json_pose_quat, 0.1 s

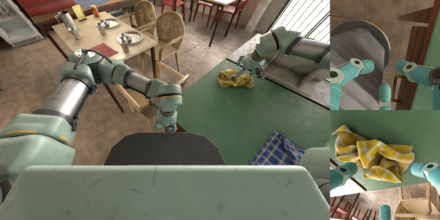R 623 -451 961, 39 -18 -90, 34 94 -4, 82, tips 0 -50 146, 42 24 147, -42 24 146. L 320 -4 877, 1 5 -100, 98 -19 0, 36, tips 0 26 147, 22 -13 147, -22 -13 147. Base. Head 0 58. Camera 95 -3 1390, 53 0 -85, 0 -100 0
{"right": {"position": [0.623, -0.451, 0.961], "rotation": [0.215, 0.162, 0.961, -0.057], "gripper": 0.082, "thumb": [0.000, -0.050, 0.146], "index": [0.042, 0.024, 0.147], "middle": [-0.042, 0.024, 0.146]}, "left": {"position": [0.320, -0.004, 0.877], "rotation": [0.016, -0.772, -0.635, -0.018], "gripper": 0.036, "thumb": [0.000, 0.026, 0.147], "index": [0.022, -0.013, 0.147], "middle": [-0.022, -0.013, 0.147]}, "base": [0.000, 0.000, 0.000], "head": [-0.001, 1.012]}

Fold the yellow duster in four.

{"right": {"position": [0.639, -0.459, 0.950], "rotation": [0.248, 0.101, 0.960, -0.078], "gripper": 0.074, "thumb": [0.000, -0.045, 0.146], "index": [0.038, 0.021, 0.147], "middle": [-0.038, 0.021, 0.146]}, "left": {"index": [0.023, -0.013, 0.147], "middle": [-0.023, -0.013, 0.147]}, "base": [0.000, 0.000, 0.001], "head": [-0.003, 1.010]}
